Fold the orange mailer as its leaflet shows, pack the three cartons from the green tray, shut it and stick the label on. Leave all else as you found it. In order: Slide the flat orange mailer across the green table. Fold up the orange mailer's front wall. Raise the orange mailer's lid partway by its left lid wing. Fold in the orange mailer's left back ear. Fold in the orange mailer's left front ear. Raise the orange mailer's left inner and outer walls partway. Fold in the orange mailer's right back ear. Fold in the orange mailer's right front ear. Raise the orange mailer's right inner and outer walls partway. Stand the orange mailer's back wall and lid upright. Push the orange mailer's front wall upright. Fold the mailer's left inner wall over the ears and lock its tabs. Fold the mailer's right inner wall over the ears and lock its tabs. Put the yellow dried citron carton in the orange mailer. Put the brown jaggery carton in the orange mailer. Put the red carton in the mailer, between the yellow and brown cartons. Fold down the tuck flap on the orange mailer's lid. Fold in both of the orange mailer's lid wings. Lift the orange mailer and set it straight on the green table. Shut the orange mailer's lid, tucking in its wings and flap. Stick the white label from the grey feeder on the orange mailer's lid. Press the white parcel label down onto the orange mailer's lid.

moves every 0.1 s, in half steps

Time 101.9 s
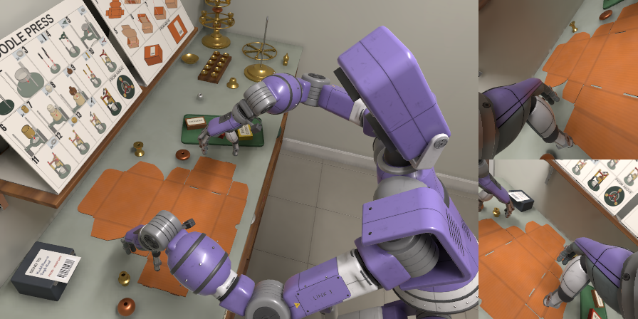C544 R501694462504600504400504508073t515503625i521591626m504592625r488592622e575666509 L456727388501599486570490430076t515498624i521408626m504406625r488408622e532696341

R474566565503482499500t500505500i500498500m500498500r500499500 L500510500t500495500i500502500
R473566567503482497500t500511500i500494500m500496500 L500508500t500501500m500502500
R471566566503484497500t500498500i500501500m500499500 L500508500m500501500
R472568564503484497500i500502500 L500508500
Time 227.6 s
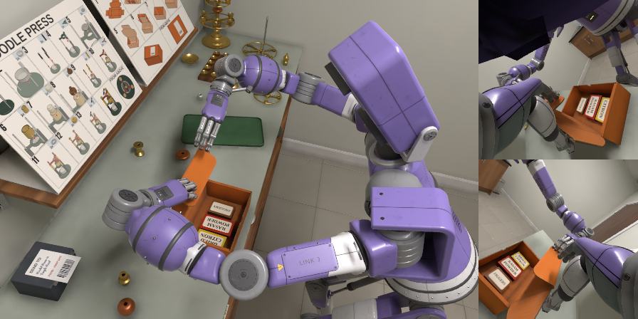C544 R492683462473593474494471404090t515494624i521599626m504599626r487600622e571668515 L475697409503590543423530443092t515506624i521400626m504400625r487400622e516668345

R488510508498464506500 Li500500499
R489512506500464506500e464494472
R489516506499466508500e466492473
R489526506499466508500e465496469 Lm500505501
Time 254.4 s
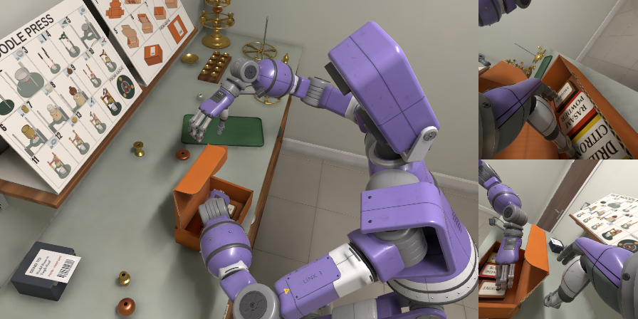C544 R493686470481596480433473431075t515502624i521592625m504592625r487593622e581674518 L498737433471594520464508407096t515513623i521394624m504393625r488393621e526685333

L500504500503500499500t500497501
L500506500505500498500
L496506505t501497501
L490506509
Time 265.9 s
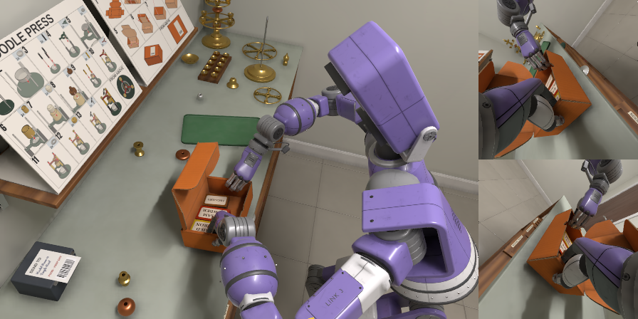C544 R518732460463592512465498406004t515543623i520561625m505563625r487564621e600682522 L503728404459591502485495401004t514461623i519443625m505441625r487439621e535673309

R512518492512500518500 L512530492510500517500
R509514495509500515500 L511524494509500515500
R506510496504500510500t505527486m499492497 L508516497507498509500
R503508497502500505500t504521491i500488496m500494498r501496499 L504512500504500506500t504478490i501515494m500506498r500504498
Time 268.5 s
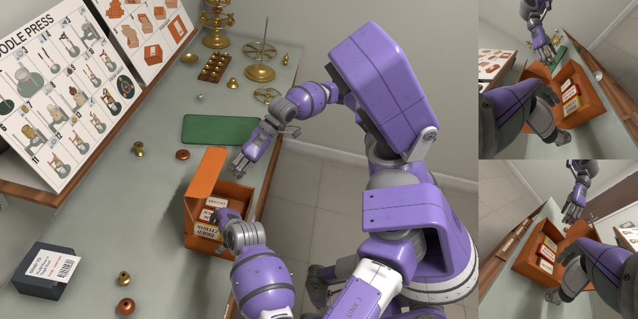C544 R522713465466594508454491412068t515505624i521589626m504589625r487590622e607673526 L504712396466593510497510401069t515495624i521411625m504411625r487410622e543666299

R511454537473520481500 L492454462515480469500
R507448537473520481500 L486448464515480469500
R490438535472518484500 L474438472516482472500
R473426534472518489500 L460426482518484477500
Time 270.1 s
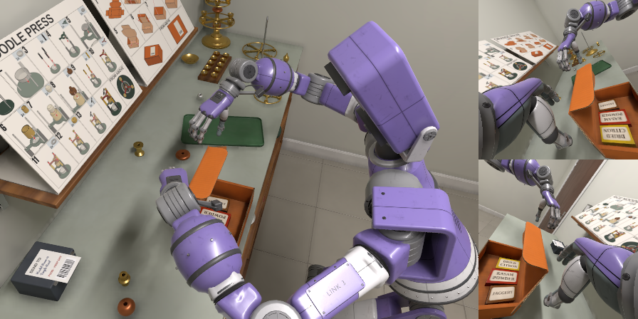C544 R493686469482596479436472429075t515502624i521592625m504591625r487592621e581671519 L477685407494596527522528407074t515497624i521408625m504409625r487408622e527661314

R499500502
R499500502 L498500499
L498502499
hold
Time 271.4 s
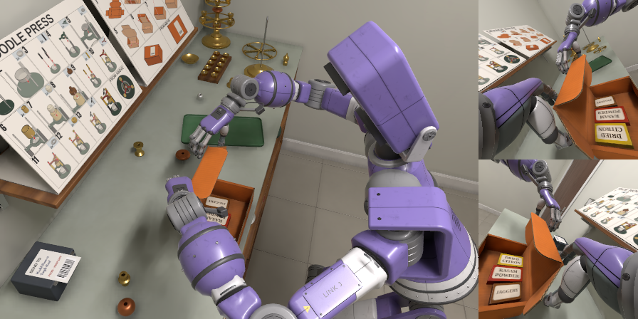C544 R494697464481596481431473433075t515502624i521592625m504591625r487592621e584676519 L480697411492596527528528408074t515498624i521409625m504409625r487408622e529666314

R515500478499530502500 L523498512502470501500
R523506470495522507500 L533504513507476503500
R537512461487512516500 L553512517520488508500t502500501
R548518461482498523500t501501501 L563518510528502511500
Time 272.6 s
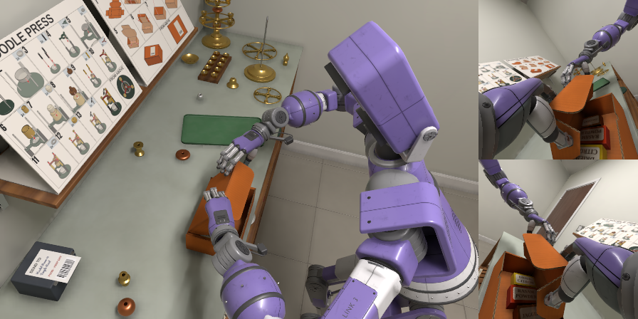C544 R514707452459580455446440441074t515503624i521592625m504591625r487592621e610680524 L503706412487579559518561423075t516498625i521408625m504409625r487408622e544670299

R517522496491482505500i500499500 L517520496510518502500
R519530495491474505500t503500501 L520530493510524502500
R519528497491476505500 L517526494510524502500t501498500
R510516497494486504500 L510514497506514500500
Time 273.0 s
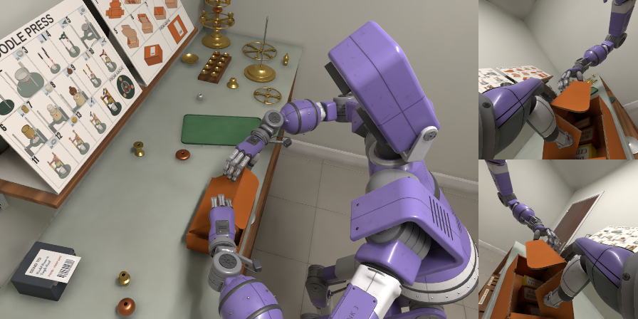C544 R518712451464575444459434438075t516502625i521592625m504591625r487592621e612689519 L507711411496575566504567426075t516498625i521408625m504409625r487408622e549682301

Rt502501500
Rt500501500i500498500m500499500r500496500
Rt499506500i500495500m500498500r500494500 Lt500498500
R508502501506504496500 L505502498496496499500
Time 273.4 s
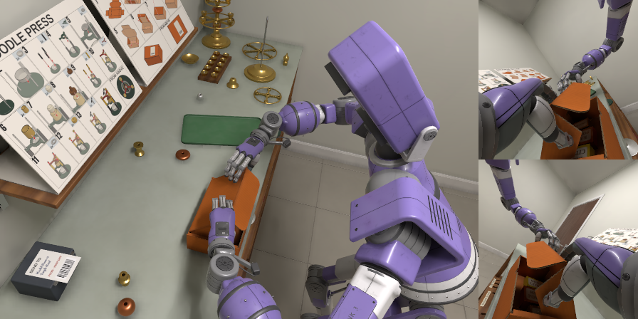C544 R518713451465574443460433437074t516502625i520592625m504590625r487589621e612690519 L508712411497574567503567426075t516498624i521408625m504409625r487408622e549683301

R519504507515514489500t499506500m500497500r500496500 L513504488484486498500
R523504512519520486500t500504500i501495501 L516504483475480497500
R520500508514520486500t502501500r500497500 L512500486480480496500t501499500
R514500503510516487500t500496499i500499500m500503500r500506500 L508498490485482494500t499501500
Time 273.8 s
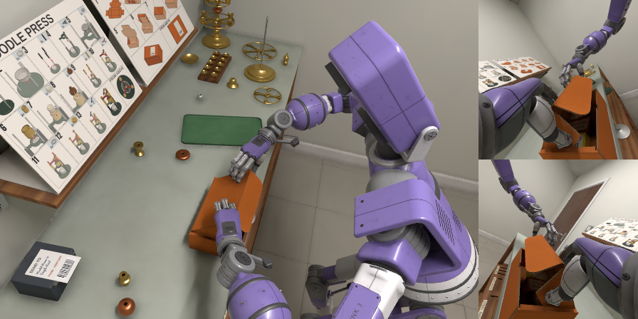C544 R522713453466583456447444436068t515507625i521591625m504588625r487585621e615679525 L510713408491583555514556418073t516497624i521408625m504409625r487408622e548672297

R507500503509516489500t500495500i500501500m500504500r500508500 L507496494488484493500
R506498502508514490500 L506496496489486496500
R506496500507512492500i500498500 L508496497489488496500
R507496499506514491500 L507498499490486494500
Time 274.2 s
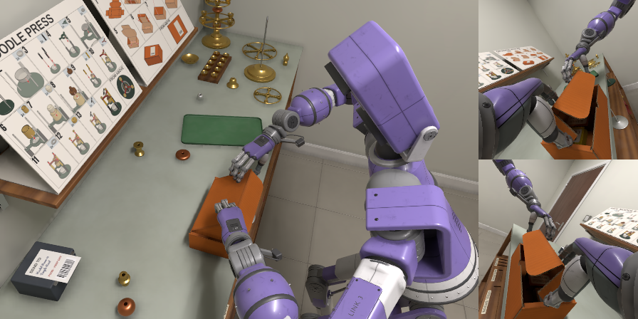C544 R524713454468588465436452439076t515502625i521594625m504591625r487592621e615672527 L512712406489588547525548416075t515498624i521408625m504409625r487408622e546663296

R507496499506514491500i500496500 L505498498491486494500
R504496500506514490500i500496501 L503498497489484496500
R507496499510520485500 L505496498484478491500i500502501
R509496499514528482500i500496501e489514496 L507494499480472490500
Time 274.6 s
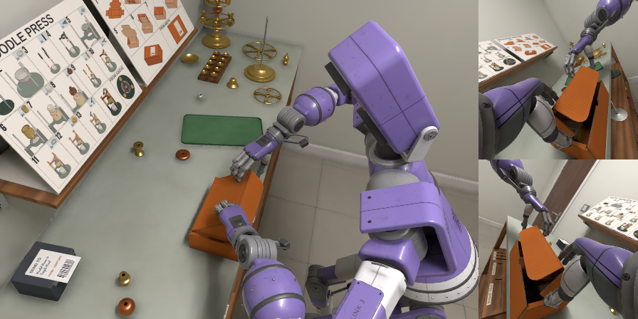C544 R526712454472592474425462446076t515502625i521594625m504591625r487592621e615672527 L513712405488592537539539416075t515498624i521407625m504409625r487408622e547667296

R509494499514532482500e483516495 L508492497480470490500i500503501
R506492500512532481500i500495500e472528489 L508492497480470490500
R499496502512530481500i500495500e458534485 L504494500478470489500
R493500497514530482500i500495500 L504496506478470489500i500502500
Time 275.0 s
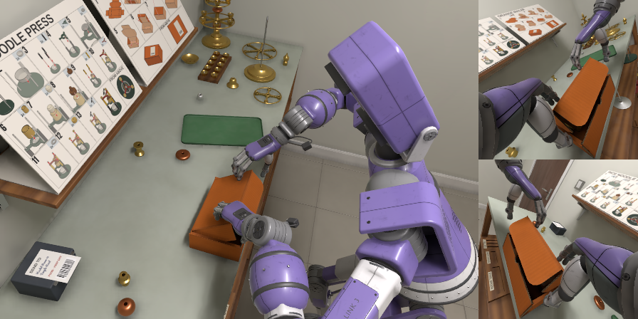C544 R527711454481597488410478463075t515502625i521591625m504592625r487592621e609678525 L514710404489597520560523423074t515498624i521408626m504409625r487408622e542670301

R486500477512528481500 L507498525480472490500
R486500460510518487500i500498500 L512498539487482495500
R490502455503500499500 L516502541497500501500
R496504462496482511500i500501500 L513504533508518507500
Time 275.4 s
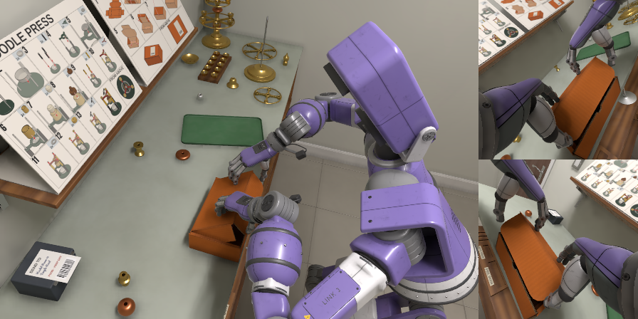C544 R524711448488599496405487473075t513499624i521588625m504592625r487592621e594688517 L516710411491599511570514430074t515498624i521409626m504409625r487408622e533676313

R503506475493472519500t502503500i500502501 L505508519514528512500i501500499
R503506488492470520500i500502501 L497512512518530514500
R496508494490468520500t503504500i501501500 L493512508519532512500
R488512497491468518500 L491512507517532511500
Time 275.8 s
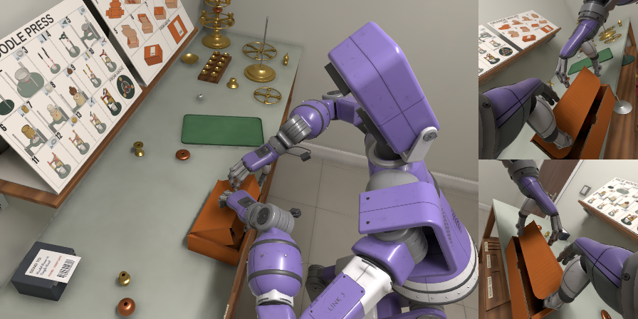C544 R524712444476596486416472454076t514500624i521591626m504592625r487592621e602685521 L516711415485596525550529419074t515498624i521409625m504409625r487408622e538676307

R486516498492466514500t502504500i501501500 L488514508514534508500i500499500
R487520499491466511500 L489518506513534505500e501472487
R496532499489468511500 L497530503513532505500i500499501e502478490
R505538498493476508500 L507536499511524504500
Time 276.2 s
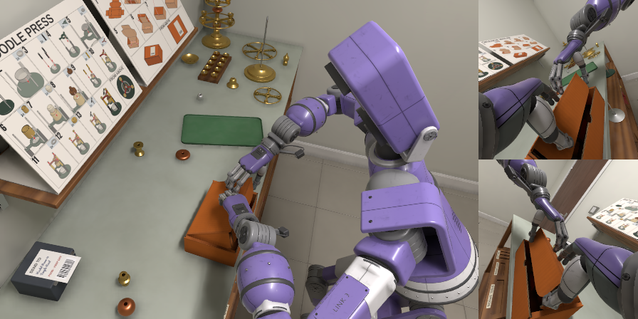C544 R522716443472592473433461437077t518501624i521594626m504592625r487592621e605680523 L515716417488592538527540412077t516500624i521408625m504409625r487408622e539672304

R507524499496488505500t497504501i501498500 L507522499506512502500
R503508497t496505501i501497500 Lt499497500i500501500
Rt495505501
Rt495504500i501496500
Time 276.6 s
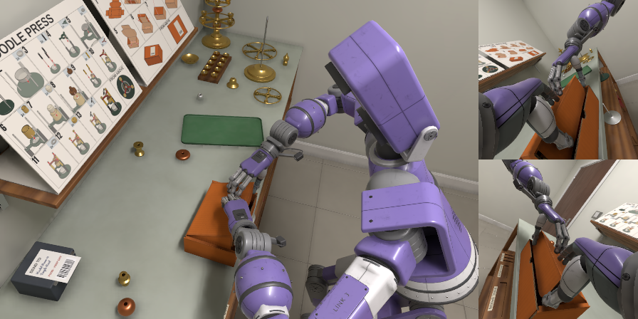C544 R523719443471591470436458435076t517501625i520594625m504592625r487592621e606680523 L516719416489591541523542412076t516499624i521408625m504409625r487408622e540672304

Rt495505500 L500500500i500501500
Rt495505500i502496500 Lt498497500
Rt494505500 L502500501
Ri502495501 Li500501500
R500502500
Ri501494501
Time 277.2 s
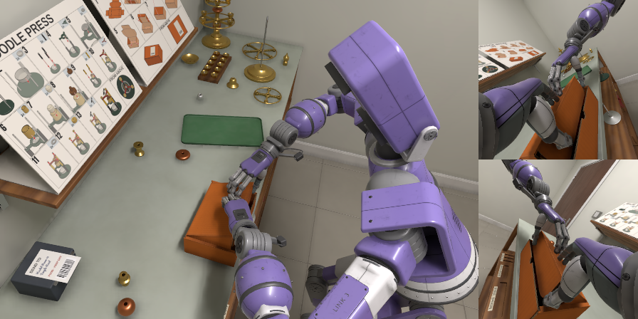C544 R523719443471591470436458435076t516502624i521593625m504592625r487592621e606680523 L516718417489591541523542412074t515498624i521408625m504409625r487408622e540672304

Rt495505500
L500500500i501501500
R506502491504504495500t494505500i501493501 L505500487493494497500
R513502484508514490500 L511500468483484493500t499499500
R518502477511520489500 L517516464483482495500t500501500
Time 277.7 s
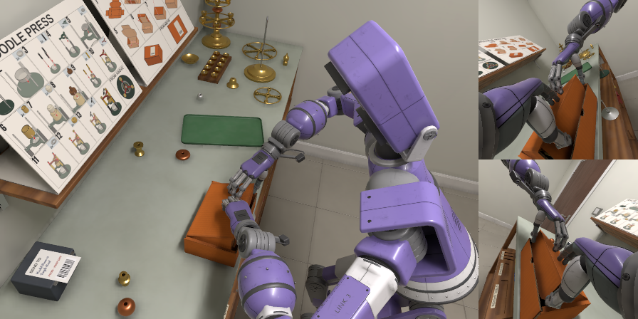C544 R524720442473592473431462438074t512503624i521592625m504592625r487592621e606683522 L517719413490593535529536411073t514496624i522408625m504409625r487408622e542672302

R520502478511524489500t499504500 L518536473488488497500
R518516483507518492500t501503500 L512546486494494498500
R515538491503508497500t503501500i500502499 L509546495t501501500i499503501
R511546494t504500500i499504499e511516494 L505534498i499503501
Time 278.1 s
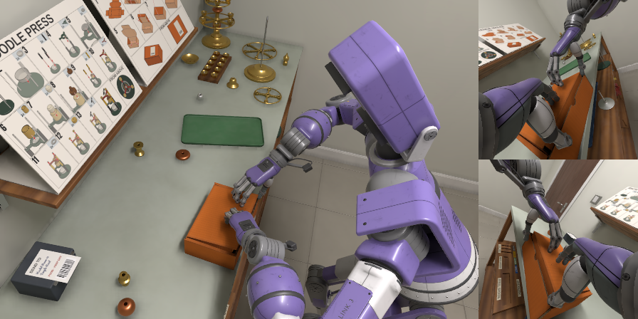C544 R528722438474595482422469445068t508506624i522587626m504592625r487592621e606690518 L520726409488595530534532412075t514497624i522407625m504407624r487408622e545675301

R507554499t507498501i499504499 Li499503500m500501501
R500556500499500497500t511495502i499503500 Li500505500
R493502501498500499500t513491503 L495502502500500500500m501504501
Rt514488503 Li500505501m501505502
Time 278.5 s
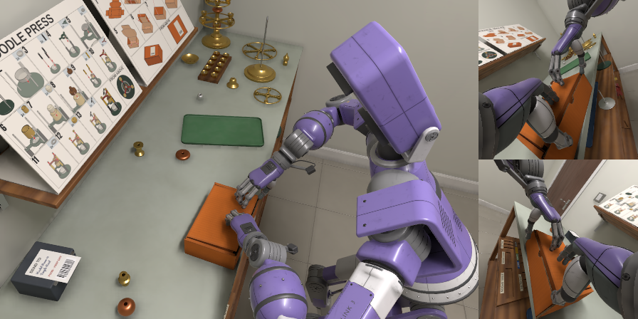C544 R530723439477596486421473444068t511509624i521592625m504592625r487592621e605690519 L520727409487594531535533412076t515498624i521408625m504406625r487408622e546676300

Rt510489501 Li500504501
Rt500498499
Rt497501499 Li500501500
hold
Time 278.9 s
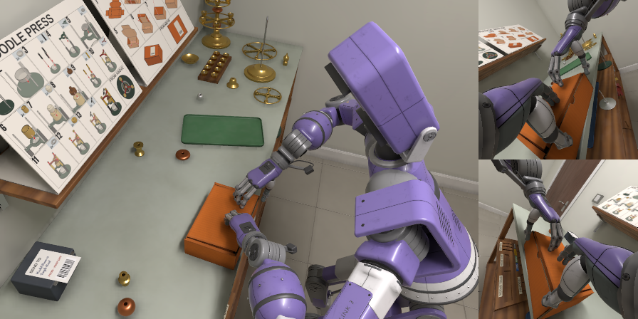C544 R529723438475595483422470445076t517501624i521592625m504592625r487593621e606690519 L520727409487594531534533412073t515498624i521411626m504409626r487408622e546676300

Rt498501500 L500508500i500499500m501502499
L500512500
L500512500i500499500m500502499
L500510500i500499499
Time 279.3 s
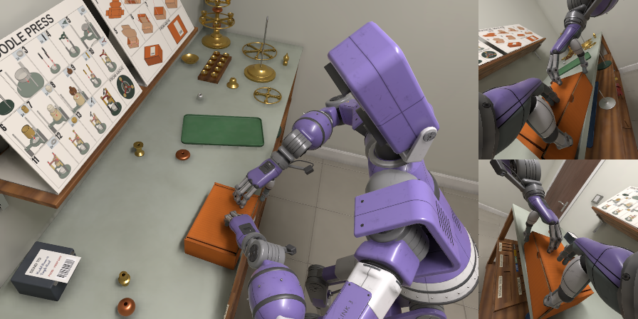C544 R529723438475595483422470445075t515502624i521592625m504592625r487593621e606690519 L520728409487594531534533412074t515498624i521410626m504408625r487408622e546677300

Li500498499m500502500
L500504500
Li500499500
hold
R500488504503498499500 L497490497498498499500t500495500i500506500m500505500r500504500
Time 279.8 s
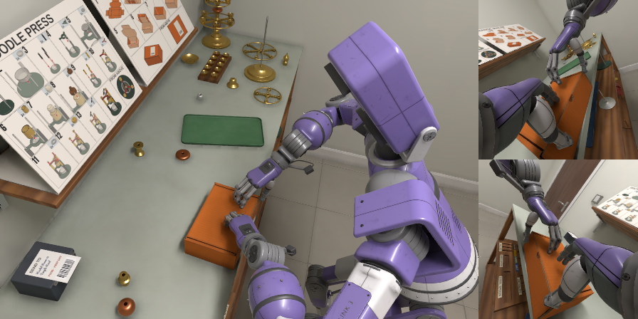C544 R529723438475595483422470445075t515502624i521592625m504592625r487593621e606690519 L520729409487594531534533412075t515498624i521408625m504408625r487408622e546677300

R500458517503496497500 L488454487499494502500t500489500i500512500m500510500r500510500
R492444536507492494500 L471430480500488506500t500487500i500513500m500512500r500512500
R474462554513484488500 L451442478500478511500t500488500i500513500m500512500r500512500
R459482565517480485500 L431458479501470513500t500490500i500512500m500512500r500512500
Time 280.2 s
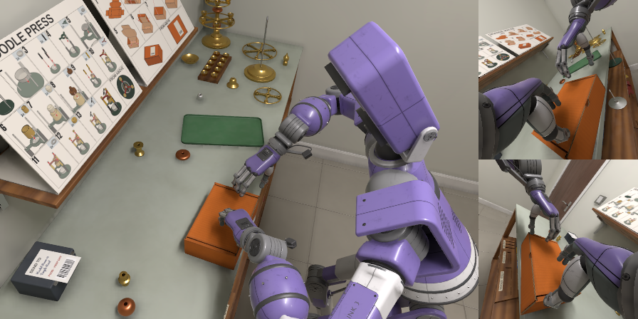C544 R527715446481597488425477438075t515502624i521592625m504592625r487593621e603680523 L514718405480594529541535416047t515485624i521423625m504422625r487421622e547672298

R455492568517478485500 L423466477500466515500t500491500i500511500m500512500r500512500
R463494565519478486500 L423466477500466515500t500491500i500504500m500505500r500505500
R475494557520476487500 L425466478500468515500t500497500i500503500m500504500r500505500e489502511
R479496552520476489500 L424466480500468517500t500497500e484502513
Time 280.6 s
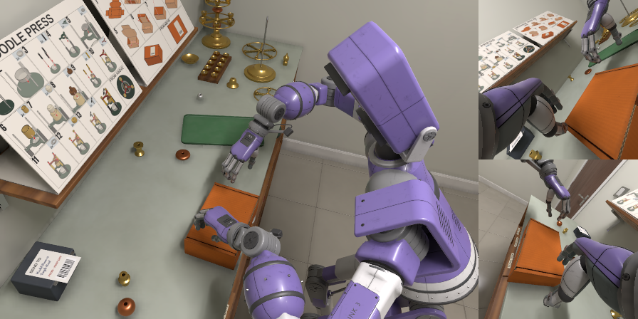C544 R519713460492600499436495424075t515502624i521592625m504592625r487593621e596674524 L496710400464591522557540428028t515475624i521432625m504432625r487431622e546673299

R479498547520478489500 L426468481500468517500m500501500e484514519
R482498540519480490500 L422466479500466515500t500492498i500504499m500502499e480516522
R490498520 L424468480500466515500t500499500i500499500m499500500e477514525
L426470481500468517500t500495499i500502500m500502500
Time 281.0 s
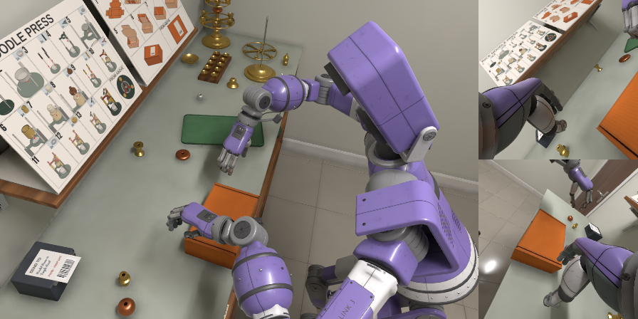C544 R516712469498599510446508416075t515502624i521592625m504592625r487593621e590672523 L478702395449585511568548445020t515470624i521435625m504434625r487434622e542675303

L426478481500468517500t500502501i500499501m500500501
L422494479502466516500
L420518479502468516500
L420534479502468516500
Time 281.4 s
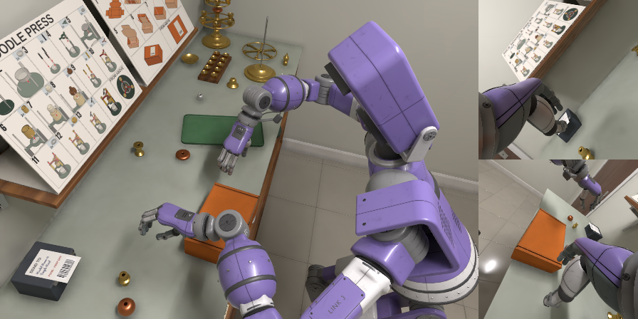C544 R516712469498599510446508416075t515502624i521592625m504592625r487593621e590672523 L461701390438579498573557463022t515472624i521434626m504434626r487434622e537682311

L420544479502468516500e483540552
L419548480500468515500e481536557
L418550480500468515500e482538566
L418548480503472514500e484532567
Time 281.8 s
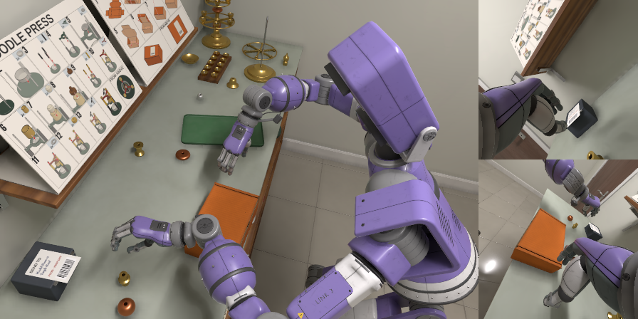C544 R516712469498599510446508416075t515502624i521592625m504592625r487593621e590673523 L442710385432571483573565482023t515472624i521434626m504434626r487434622e534690324

L415546476501480513500e482520562
L414540474497490512500
L412536473496498509500
L425528476498502506500
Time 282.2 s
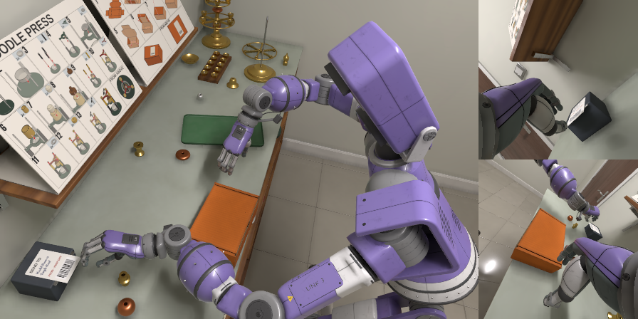C544 R516712469498599510446508416075t515502624i521592625m504592625r487593621e590673523 L423719379428565475569572489023t515472624i521434626m504434626r487434622e529693337

L461516489
L490504498499502502500
L500500500
hold
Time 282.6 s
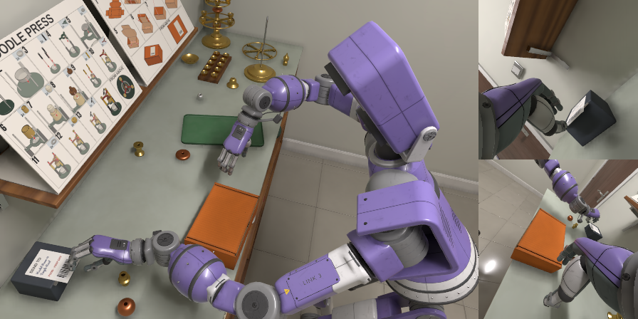C544 R516712469498599510446507416075t515502624i521592625m504592625r487593621e590673523 L418720377427564476568573488023t515472624i521434626m504434626r487434622e528692340

hold
hold
R501500498
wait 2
L484520502
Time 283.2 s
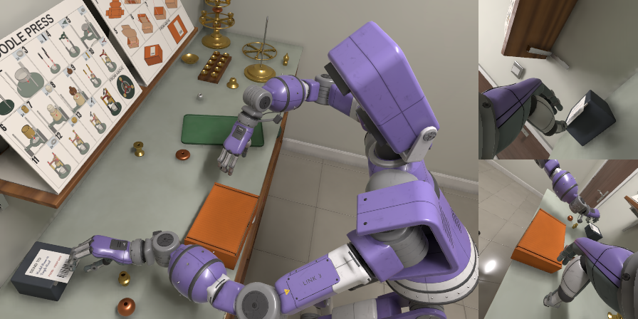C544 R516712468498599510446507416075t515502624i521592625m504592625r487593621e590673523 L417721377427564476568573488023t515472624i521434626m504434626r487434622e528692340

L471536503
L467536506
L472524506
L483514504
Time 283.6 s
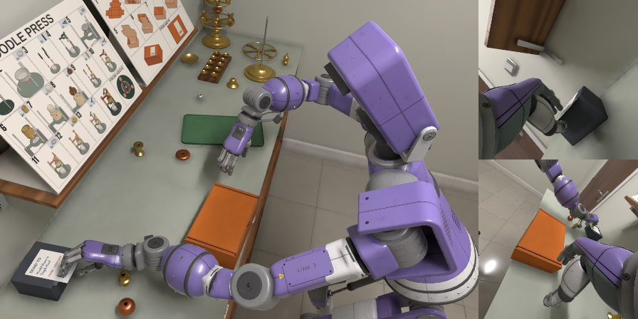C544 R516712468498599510446508416075t515502624i521592625m504592625r487593621e590673523 L411728378427564476568573488023t515472624i521434626m504434626r487434622e526692351

hold
hold
Lt500497500i500504500m500504500r500503500
Lt500495500i500506500m500506500r500505500
Lt500495500i500506500m500506500r500506500
